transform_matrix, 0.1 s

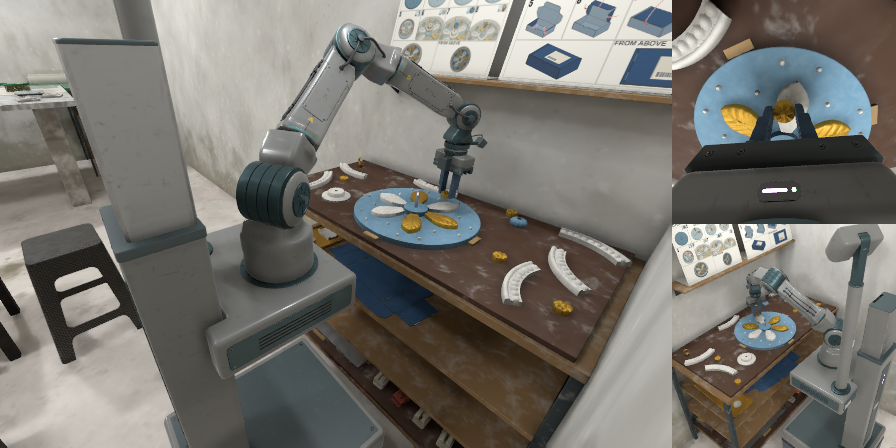R 627 -24 82, 0 0 -100, -22 -98 0, 31. Base. Camera -199 -502 458, 55 68 -49, 78 -62 2
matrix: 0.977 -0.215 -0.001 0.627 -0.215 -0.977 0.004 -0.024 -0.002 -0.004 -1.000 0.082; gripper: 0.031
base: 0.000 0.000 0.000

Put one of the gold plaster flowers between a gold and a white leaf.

matrix: 0.994 -0.112 0.007 0.647 -0.112 -0.994 0.006 0.005 0.006 -0.007 -1.000 0.075; gripper: 0.021
